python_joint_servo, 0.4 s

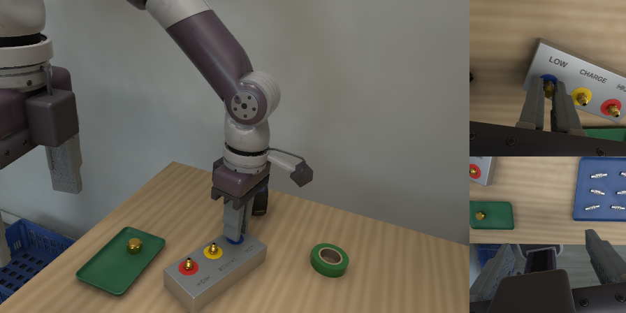R joints -5 23 28 101 0 28 5, 427 -156 224, 0 0 -100, 0 -100 0, 94. L joints -12 85 6 40 1 49 169, 594 72 59, 0 -1 -100, -39 -92 1, 14. Torso joints 831. Camera 629 -383 434, -10 88 -47, 98 16 10
right.servo_j([-0.092, 0.408, 0.492, 1.755, -0.001, 0.487, 0.093])
right.gripper.move(0.094)
left.servo_j([-0.212, 1.478, 0.101, 0.700, 0.010, 0.861, 2.946])
left.gripper.move(0.014)
torso.move(0.831)

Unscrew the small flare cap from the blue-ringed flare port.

left.servo_j([-0.212, 1.479, 0.101, 0.699, 0.010, 0.863, 2.946])
left.gripper.move(0.026)
